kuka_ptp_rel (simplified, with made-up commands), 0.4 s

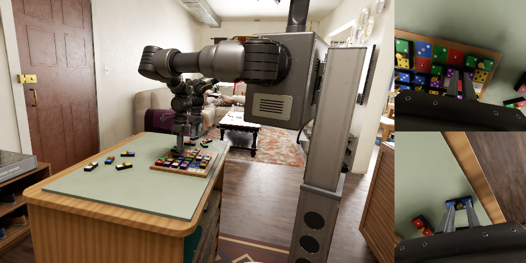R joints 91 20 -120 72 -62 10 -37, 605 -233 42, 0 0 -100, 3 -100 0, 26. L joints 90 4 -112 91 -68 0 16, 494 48 57, 0 1 -100, 34 -94 -1, 10. Torso joints 792. Base. Camera -167 872 413, 55 -80 -25, -82 -57 5

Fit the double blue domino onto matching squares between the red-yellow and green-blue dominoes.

R: PTP_REL {A1 -0.30, A2 -0.16, A3 -0.14, A4 -0.63, A5 0.10, A6 0.24, A7 -0.33}
R: GRIP(0.0)
L: PTP_REL {A1 -0.27, A2 -0.15, A3 -0.15, A4 -0.50, A5 0.15, A6 0.04, A7 -0.30}
L: GRIP(25.5)
